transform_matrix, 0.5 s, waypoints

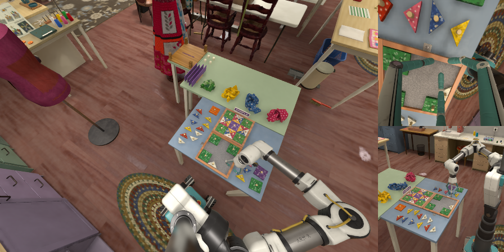R 422 -53 63, 0 1 -100, -100 6 0, 38, tips 0 -25 199, 22 12 199, -22 13 199. Base. Camera 87 38 1037, 33 32 -89, 68 -73 -1
matrix: -0.059 -0.998 -0.002 0.422 -0.998 0.059 0.009 -0.053 -0.009 0.003 -1.000 0.063; gripper: 0.038; thumb: 0.000 -0.025 0.199; index: 0.022 0.012 0.199; middle: -0.022 0.013 0.199
base: 0.000 0.000 0.000

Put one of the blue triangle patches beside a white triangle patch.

matrix: -0.102 -0.995 0.004 0.478 -0.995 0.102 0.002 -0.141 -0.002 -0.004 -1.000 0.045; middle: -0.021 0.013 0.199
